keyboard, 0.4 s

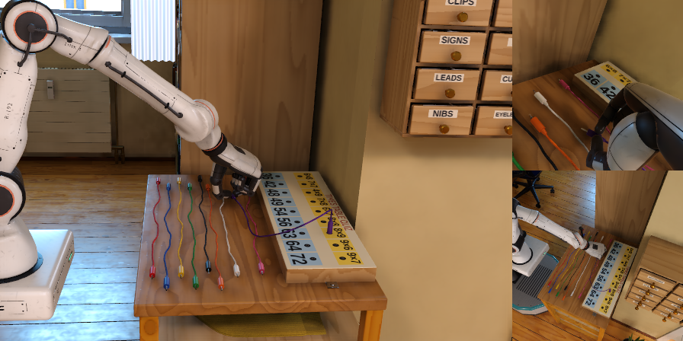R -31 644 1502, -9 98 19, 89 0 45, 0, tips 24 53 154, 26 78 157, 9 63 90, -14 61 81, -31 59 73. Base. Camera 1438, 2 35 94, 100 -5 0

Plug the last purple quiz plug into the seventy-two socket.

> r84 s1 k4 l2 thumb 1 2 -2 index 1 -1 -1 middle 0 1 -1 little -1 0 -1
